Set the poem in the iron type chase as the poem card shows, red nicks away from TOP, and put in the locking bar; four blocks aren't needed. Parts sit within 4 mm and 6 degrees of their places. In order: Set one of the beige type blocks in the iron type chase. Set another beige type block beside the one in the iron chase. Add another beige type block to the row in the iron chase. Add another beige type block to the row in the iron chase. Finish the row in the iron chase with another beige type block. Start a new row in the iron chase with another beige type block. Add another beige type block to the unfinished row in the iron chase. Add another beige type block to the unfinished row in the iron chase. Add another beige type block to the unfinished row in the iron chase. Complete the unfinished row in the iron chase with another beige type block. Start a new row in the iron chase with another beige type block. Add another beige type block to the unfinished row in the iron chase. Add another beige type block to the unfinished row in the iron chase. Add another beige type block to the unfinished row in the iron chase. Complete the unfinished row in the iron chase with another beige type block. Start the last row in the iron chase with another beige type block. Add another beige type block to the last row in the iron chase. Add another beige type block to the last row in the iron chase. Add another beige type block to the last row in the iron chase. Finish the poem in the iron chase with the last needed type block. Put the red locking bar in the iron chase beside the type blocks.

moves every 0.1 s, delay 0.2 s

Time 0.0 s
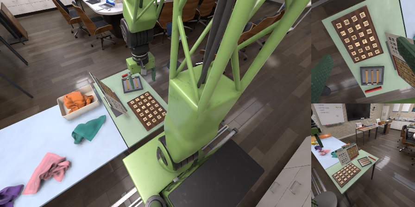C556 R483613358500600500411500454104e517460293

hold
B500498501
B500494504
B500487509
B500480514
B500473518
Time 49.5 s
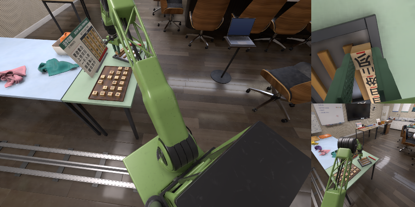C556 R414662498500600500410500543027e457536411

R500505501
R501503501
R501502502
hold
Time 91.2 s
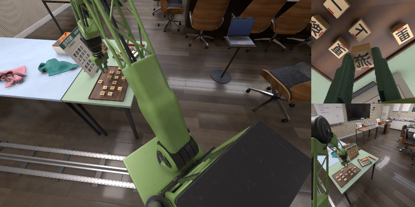C556 R408652434500600499466499406027e453501372

R514501551501465500500
R514500551501465500500
R514501551500465500500
R513502551500465500500
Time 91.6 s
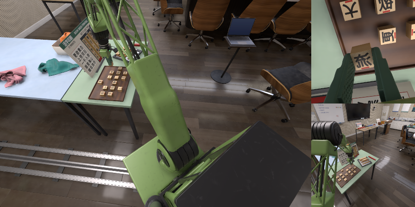C556 R414653453500600500510500401027e457508384

R514503552501464500500
R514503552501464500500
R514503550501464500500
R513505548501464500500
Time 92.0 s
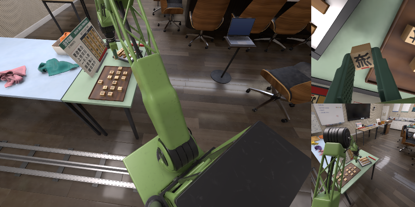C556 R421654478500600500564500423027e461517397

R510506539501469500500
R508509528500478500500
R504507515500487500500
hold
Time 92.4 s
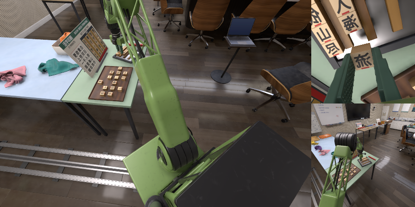C556 R425657493500600500589500455027e464526407

hold
hold
R500501500
R500504500
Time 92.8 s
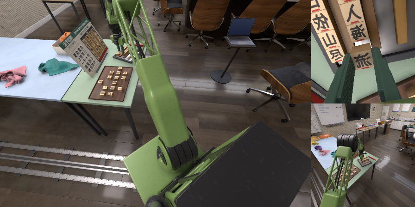C556 R425657493500600500590500457027e464527408

R500508500
R500512500
R500513500
R500512500
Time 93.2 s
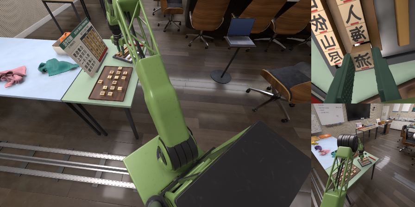C556 R425660493500600500590500457027e464528409

R500509500
R500507500
R500505501
R501503501
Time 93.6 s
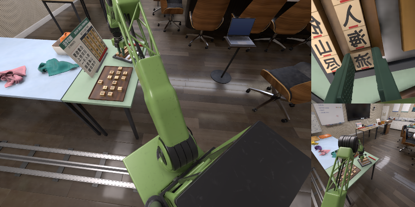C556 R425664493500600500590500457027e463531410

R501501501
hold
hold
R500501501500500500510
hold
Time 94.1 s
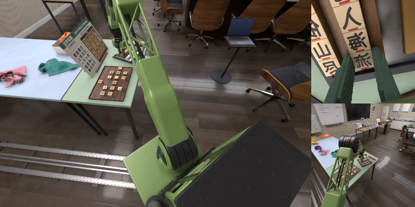C556 R425665494500600500590500457027e463531411

hold
hold
R500497500
R500489500
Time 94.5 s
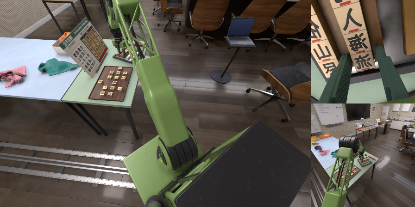C556 R425665494500600500590500457037e463531411

R500478498500501500500
R500473493501505500500
R501475485500511500500
R501483471500519500500
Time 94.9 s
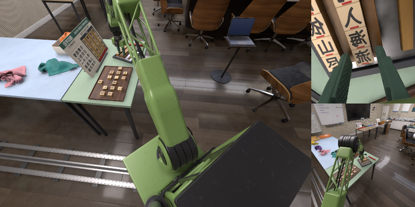C556 R425659493500600500589500455037e464527407

R501491460500524500500
R500495453500526500500
R501497451499527500500
R502499450499527500500
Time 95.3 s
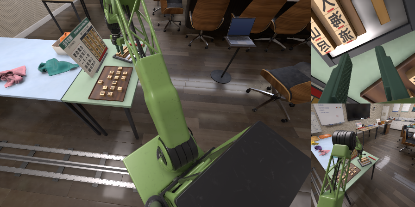C556 R425653477500600501569501428037e465515397

R502500450500527500500
R502501450500527500500
R502502451499527500500
R501504452499527500500
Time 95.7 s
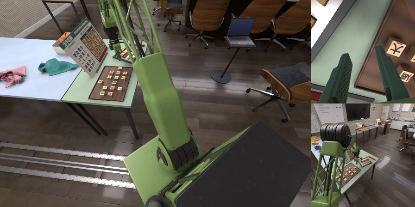C556 R426653459500600501540501408037e465505386

R501506456499526500500
R501509466499521500500
R501511478499515500500
R500508490499508500500
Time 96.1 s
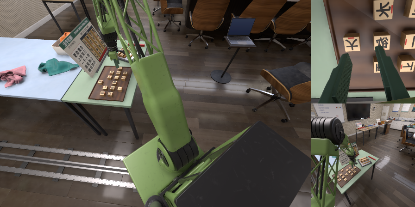C556 R426655439500600501502501400037e463500378

R500502497
hold
hold
R500509499
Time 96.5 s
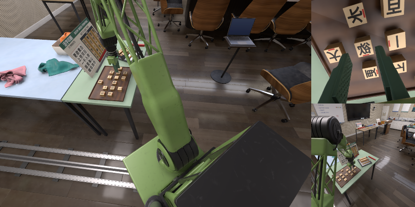C556 R426657435500600500492500400037e462500378

R500517498
R499519499500500499500
R500514500
R500510500
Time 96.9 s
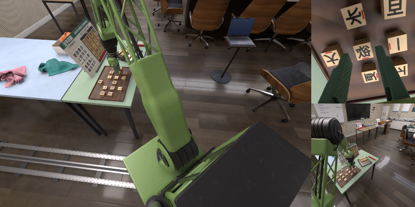C556 R426662435500600500492500400037e460503380

R500507500
hold
hold
R500500500
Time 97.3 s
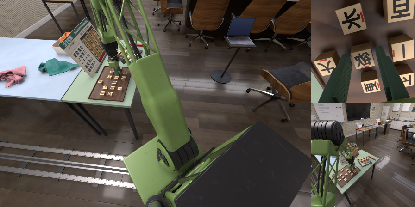C556 R426666435501600500492500400037e459505382

hold
R500501500500500500483
R500500500
hold
hold
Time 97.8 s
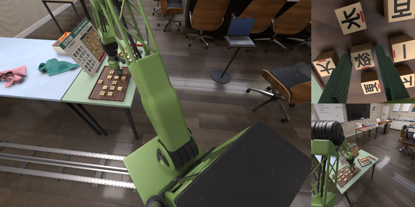C556 R426666435501600500492500400031e459505382

R500498500
R500489500
R500479501500499500504
R502474506500496500500
